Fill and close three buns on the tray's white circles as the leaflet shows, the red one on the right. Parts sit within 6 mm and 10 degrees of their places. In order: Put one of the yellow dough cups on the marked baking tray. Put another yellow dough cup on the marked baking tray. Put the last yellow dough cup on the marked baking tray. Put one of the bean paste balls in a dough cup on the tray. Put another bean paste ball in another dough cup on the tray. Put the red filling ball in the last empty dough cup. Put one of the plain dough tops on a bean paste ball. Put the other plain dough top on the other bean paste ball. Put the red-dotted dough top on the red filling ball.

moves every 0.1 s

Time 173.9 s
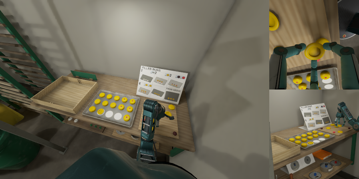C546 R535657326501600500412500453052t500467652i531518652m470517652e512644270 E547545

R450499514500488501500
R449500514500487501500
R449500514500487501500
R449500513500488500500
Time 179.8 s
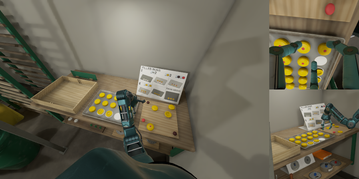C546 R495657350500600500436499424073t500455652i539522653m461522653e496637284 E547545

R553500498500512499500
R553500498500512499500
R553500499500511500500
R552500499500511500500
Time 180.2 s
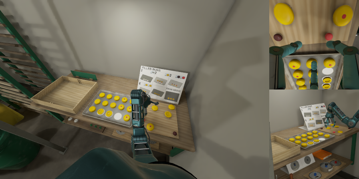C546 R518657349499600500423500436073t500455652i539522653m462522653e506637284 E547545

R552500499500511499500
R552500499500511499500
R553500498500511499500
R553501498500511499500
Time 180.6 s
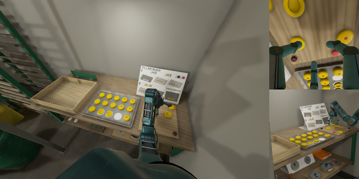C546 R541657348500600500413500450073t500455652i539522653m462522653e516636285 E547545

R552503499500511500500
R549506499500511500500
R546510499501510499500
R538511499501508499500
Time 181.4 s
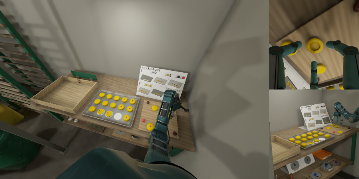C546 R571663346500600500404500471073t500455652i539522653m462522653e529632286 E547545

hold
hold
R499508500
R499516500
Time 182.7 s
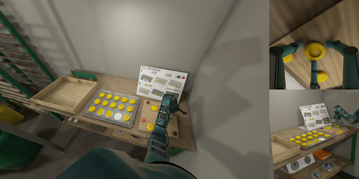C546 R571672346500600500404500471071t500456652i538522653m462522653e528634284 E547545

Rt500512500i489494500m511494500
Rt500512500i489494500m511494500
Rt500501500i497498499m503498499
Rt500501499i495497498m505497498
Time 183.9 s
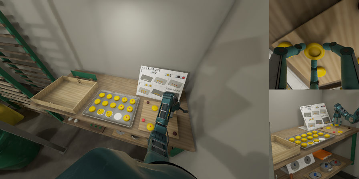C546 R570666346500600500405500469051t500466652i530517652m471517652e528633285 E547545

R471475499500490500500t500502499i497498499m503498499
R457482499499488500500i497498499m503498499
R450489499499487500500i497498499m503498499
R447495499500486501500i497498499m503498499
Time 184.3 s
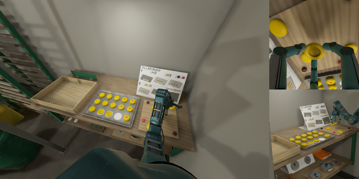C546 R553657346501600500412501453051t500466652i530517652m471517652e521635285 E547545

R447499499500486501500i497498499m503498499
R448500499499487500500m503498499
R448500499499487501500i497498499m503498499
R447500499500487501500
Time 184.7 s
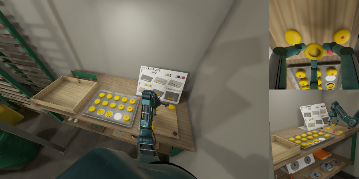C546 R530657346500600500423500436051t500466652i530517652m471517652e511638282 E547545

R448500499500487501500
R448500499500487501500i498498499
R448500499500487500500i498497499m502498499
R447500499500487500500i498497499m502498499
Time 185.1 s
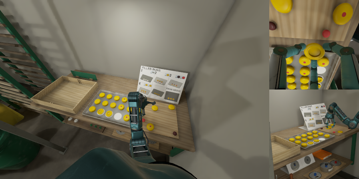C546 R507657346501600500437501422051t500466652i530517652m471517652e501639280 E547545

R447500499500487501500i498497500m502498500
R447500500500487501500i498497500m502497500
R448502500500487501500i498497500m502497500
R449505499500487501500i498497499m502497499
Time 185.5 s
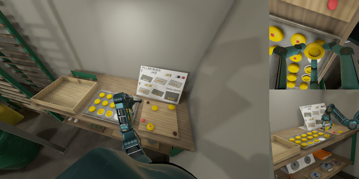C546 R484657346501600500454500411051t500467652i530517652m471517652e492638280 E547545

R452509499500487501500i498497499m502497499
R458511499500488500500i498497499m502497499
R469512499500491500500i498497499m502497499
R479511499500494501500i498497499m502497499
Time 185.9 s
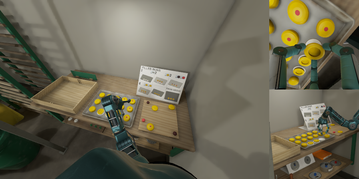C546 R466662346501600500470500405051t500467652i530517652m471517652e486638278 E547545

R490507500i498497499m502497499
R497503500i498497499m502497499
Ri498497499m502497499
Ri498497499m502497499
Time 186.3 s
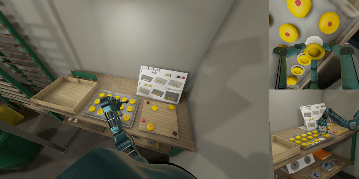C546 R463664346500600500472500404051t500467652i530517652m471517652e485638278 E547545

R500501500i498497499m502497499
R500509500t500502499i499497499m501497499
R500517500i499497499m501497499
R500521500i499497500m501497500
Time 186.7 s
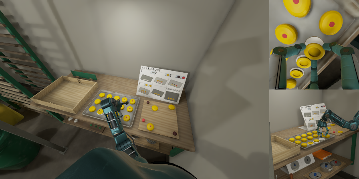C546 R463669346500600500472500404051t500467651i530517651m471517652e485639277 E547545

R500520500i498497500m501497500
R500515500t500503500i497496500m503497500
R500509500t500504499i497496499m503496499
Ri497496499m503496499
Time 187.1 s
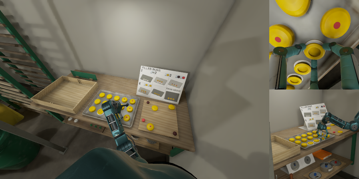C546 R462675346500600500472500404050t500467651i529517652m471517652e486640275 E547545

Ri497496499m503496499
Ri497496499m503496499
Ri497496499m503496499
Rt500502499i498497499m502497499
Rt500501500i499499500m501499500
Rt500499500i501500500m499500500
Rt500499500i501501500m499501500
Rt500498500i502501500m498501500
Rt500498500i502501500m498501500
Rt500494500i506503500m494504500
Rt500494501i507504500m493504500
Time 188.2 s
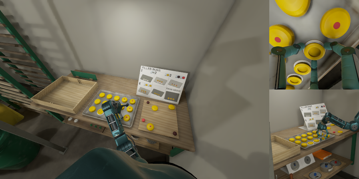C546 R463675346500600500472500404060t500462652i534519652m467519652e487640275 E547545

Ri507504500m493504500
Rt500497501m495503500
R500499500i502501500m498501500
R500492500i499500500m501500500
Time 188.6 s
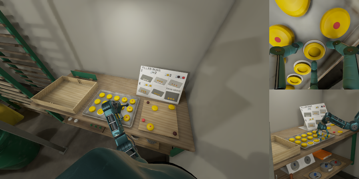C546 R463674346500600500472500404070t500458653i539522652m462522652e487640275 E547545

R501483500
R503474502500502500500i498499500
R508468505500505500500
R523469512500508500500
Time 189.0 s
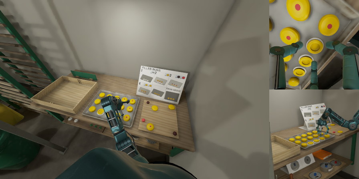C546 R464664347500600500469500405069t500458653i537521652m463522652e485638278 E547545

R538476519500511500500
R547485523500512500500
R550493524500512500500
R551498525500513499500
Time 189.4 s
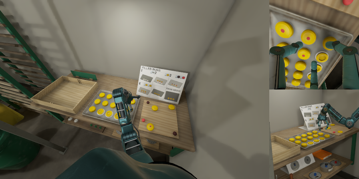C546 R486657357499600500451500413068t500458653i537521652m463522652e491634287 E547545

R550500525500513499500
R550499525500513500500
R550500525500512500500
R551502525501512499500
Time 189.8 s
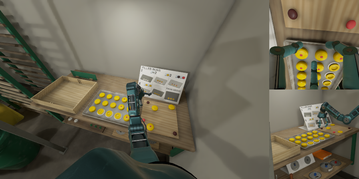C546 R505657367499600499437499422068t500458653i537521652m463522652e501629295 E547545

R550504524501512499500
R546507522501512500500
R541510520501511500500
R531512515501508499500
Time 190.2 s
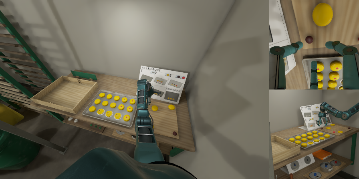C546 R528661377499600500423499436068t500458653i537521652m463522652e509622302 E547545

R521512510500506499500
R509507505
R502502502
hold
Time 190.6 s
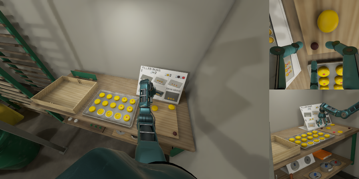C546 R532663379500600499421499439068t500458653i537521652m463522652e512619304 E547545

R499500500501500500500
hold
hold
R500507499t500503500i498499500m502499500
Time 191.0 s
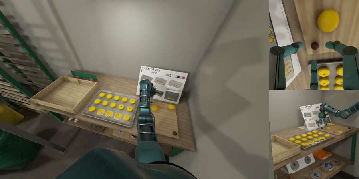C546 R531664379500600500421500439068t500458653i537521652m463522652e512619304 E547545

R501515499t500509500i493496500m507496500
R501518499t500511500i490494500m510494500
R500516500t500506500m509495500
R500512500t500504500i496498500m504498500
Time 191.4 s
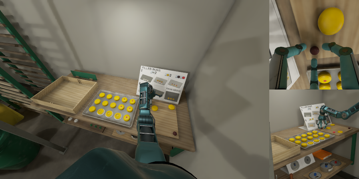C546 R531671379500600500421500439048t500468653i528516652m472516652e512620303 E547545

R500507500t500503500m502499500
Rt500506498i495497498m505497498
Rt500502500i499499500m502499500
R500500500t500499500
hold
Rt500502501i499499501m501499501
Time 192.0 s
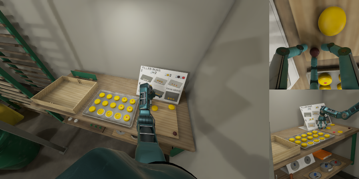C546 R532672379500600500421500439043t500471652i526515652m474515652e512621303 E547545

Rt500509500i494497500m506496500
Rt500512500i490494500m510494500
Ri490494500m511494500
Rt500505500i496498500m505497500
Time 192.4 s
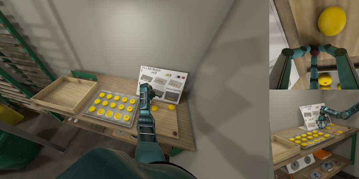C546 R532672379500600500421500439025t500481653i519511653m482511653e512621303 E547545

Rt500502499i498499499m502499499
Rt500505497i494497496m506497496
hold
R500499500t500504498
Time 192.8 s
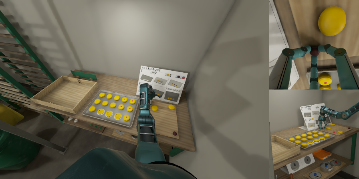C546 R532672379500600500421500439023t500482652i518510652m483510652e512621302 E547545

R500492499i495497498
R499483499m505497498
R494476499500498500500
R486472498500495500500
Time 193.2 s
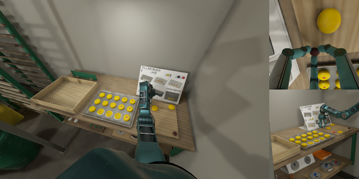C546 R530666378500600500421500438022t500482652i518510652m483510652e511620303 E547545

R471475494500493500500
R457481490499492500500
R449489489499492500500
R447495489500492500500
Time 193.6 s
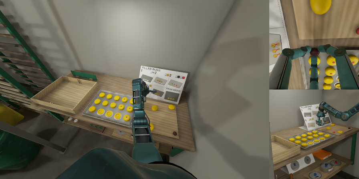C546 R514657375500600500429500430022t500482652i518510652m483510652e504623301 E547545

R448498489500492500500
R448500488499491500500
R448500489499491500500
R447500489500492500500
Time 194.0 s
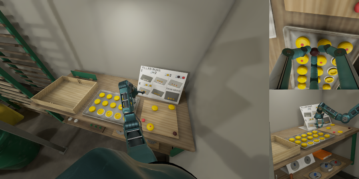C546 R491657371501600500439500421022t500482652i518510652m483510652e493625297 E547545

R447500489500492501500
R447500488500491501500
R448500489500491500500
R448500489499492500500
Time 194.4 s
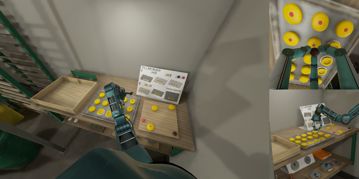C546 R467657366501600500449501414022t500482652i518510652m483510652e482625294 E547545

R448500489499492501500
R448501489500491501500
R448502489500491500500
R448504489500492500500
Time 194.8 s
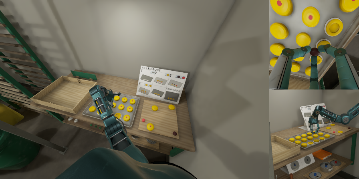C546 R444657361501600500461500408022t500482652i518510652m483510652e471621293 E547545

R452508489500492501500
R458512490500493501500
R468512493501495501500
R479511496501496501500
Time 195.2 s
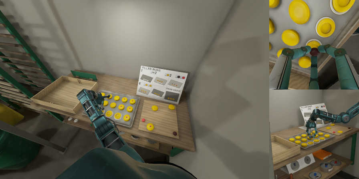C546 R427661358501600499470500405022t500482652i518510652m483510652e462616291 E547545

R490507498
Ri496497498m504497498
Ri496497498m504497498
Ri496496498m504497498
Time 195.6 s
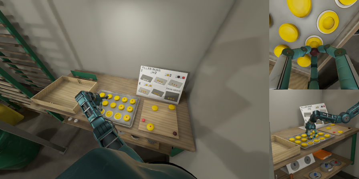C546 R423664357500600500472500404022t500482652i518510652m483510652e461615290 E547545

Ri497496498m504497498
Ri497496498m504497498
R500503500i497496498m504497498
R499510501i497496498m503497498
R499516501i497496498m503497498
